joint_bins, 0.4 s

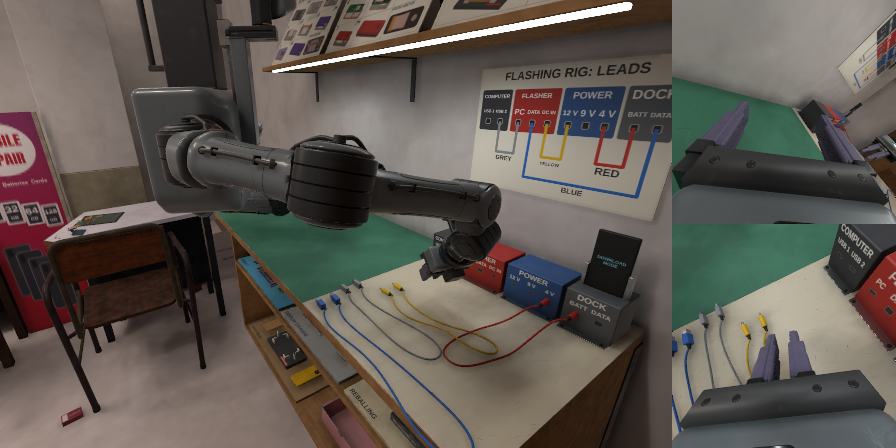R joints 90 51 -106 87 -51 39 -146, 519 -196 80, -12 68 -72, 98 18 1, 18. L joints -42 18 5 137 -4 -8 -135, 410 258 104, 98 -19 -7, -13 -87 47, 94. Torso joints 403. Base. Camera 255 -880 478, 6 93 -36, 100 -8 -3

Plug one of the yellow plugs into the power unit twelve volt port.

132 114 114 128 118 140 95 48 128 128 128 128 128 128 128 255 128 128 128 128
